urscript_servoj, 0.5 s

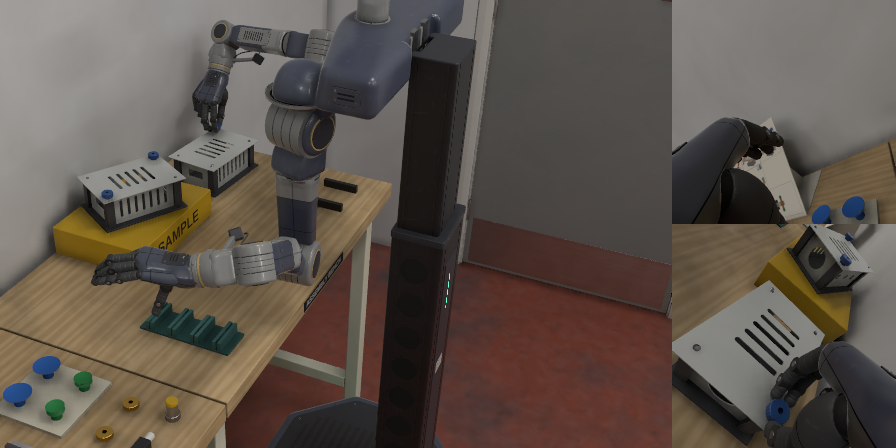R joints 37 71 -68 28 98 -92 -106, 571 -324 957, 0 0 -100, -4 100 0, 20, tips 15 29 124, 24 64 125, 6 65 124, -10 40 63, -21 39 57. L joints 73 4 25 115 72 -87 -60, 263 519 1076, 60 21 -77, -72 -26 -64, 96, tips 15 12 123, 21 -106 124, 4 -106 125, -13 -107 122, -28 -104 102. Torso joints 681. Base. Camera -513 1530 2009, 31 -79 -54, -92 -39 4
servoj([0.6538, 1.2329, -1.1891, 0.4879, 1.7082, -1.6129, -1.8430]) # right
rq_move(202) # right
set_thumb([0.015, 0.029, 0.124]) # right
set_index([0.024, 0.064, 0.125]) # right
set_middle([0.006, 0.065, 0.124]) # right
set_ring([-0.010, 0.040, 0.063]) # right
set_little([-0.021, 0.039, 0.057]) # right
servoj([1.2796, 0.0647, 0.4380, 2.0154, 1.2553, -1.5251, -1.0385]) # left
rq_move(0) # left
set_thumb([0.015, 0.012, 0.123]) # left
set_index([0.021, -0.106, 0.124]) # left
set_middle([0.004, -0.106, 0.125]) # left
set_ring([-0.013, -0.107, 0.122]) # left
set_little([-0.028, -0.104, 0.102]) # left
set_torso([0.681])
set_base([0.000, 0.000, 0.0000])

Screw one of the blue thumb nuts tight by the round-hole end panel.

servoj([1.0074, 1.0757, -1.2866, 1.1070, 1.4942, -1.1524, -0.9062]) # right
rq_move(250) # right
set_thumb([0.017, 0.043, 0.121]) # right
set_index([0.023, 0.058, 0.124]) # right
set_middle([0.006, 0.058, 0.123]) # right
set_ring([-0.010, 0.041, 0.059]) # right
set_little([-0.021, 0.041, 0.053]) # right
servoj([1.2799, 0.0682, 0.4382, 2.0166, 1.2545, -1.5275, -1.0341]) # left
set_torso([0.680])
set_base([0.000, 0.000, 0.0004])
